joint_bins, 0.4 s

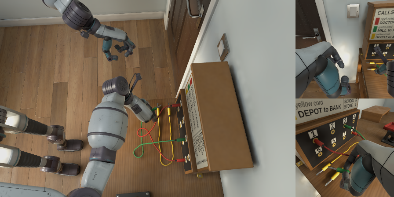R joints 78 12 -92 96 -153 102 -26, 678 128 65, 37 27 -89, 48 -87 -6, 0, tips 24 42 134, 27 68 136, 9 56 78. L joints 58 88 -57 137 44 -53 97, 534 318 233, 18 -42 -89, -91 -41 1, 14, tips 24 -34 133, 26 -83 135, 9 -54 93. Torso joints 546. Base. Camera 649 -205 1078, 1 37 -93, 100 3 2

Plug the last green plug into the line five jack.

138 106 119 88 157 140 170 0 128 128 128 128 128 128 128 128 128 128 128 128 128 128 128 128 31 128 128 128 128 128 128 128 128 128 128 128 128 128
